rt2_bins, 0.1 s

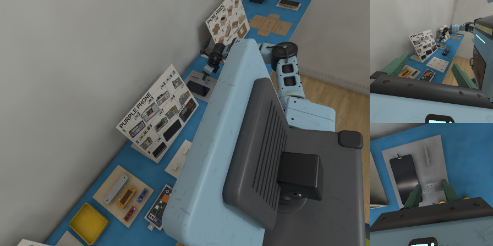R 474 -642 907, 32 -6 -95, -18 -98 0, 51. L 341 329 1188, 29 -94 -16, -95 -26 -15, 110. Base. Camera 218 132 1760, 26 -43 -87, -92 -37 -10

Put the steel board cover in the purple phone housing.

0 126 144 134 128 128 128 141 128 128 128 128 128 128 0 128 128 128
